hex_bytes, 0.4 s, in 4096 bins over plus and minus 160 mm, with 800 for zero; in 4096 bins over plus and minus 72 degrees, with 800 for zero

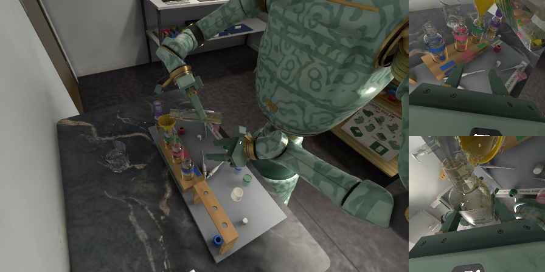R 16 419 464, 47 63 -62, -2 71 71, 72. L 61 524 418, -79 52 34, 39 0 92, 56. Base. Camera 607, 4 74 67, 100 -6 0

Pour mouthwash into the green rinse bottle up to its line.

80581480A7F880D7F56F88008008008008008007F0800800800
